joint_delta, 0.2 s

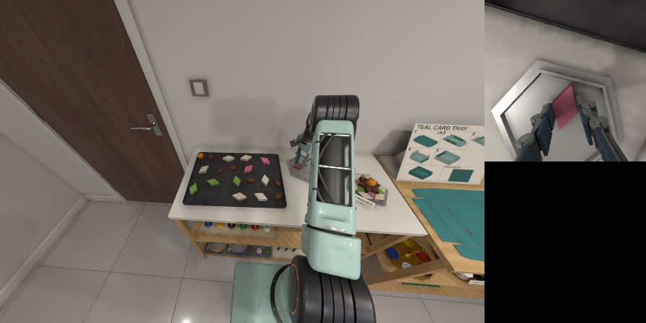R joints 8 59 -10 70 10 51 39, 634 -147 38, 0 -1 -100, 84 54 -1, 34. Torso joints 438. Base. Camera 0 140 714, 68 4 -73, 6 -100 0

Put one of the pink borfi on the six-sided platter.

R500500500500500500500515 B500500500
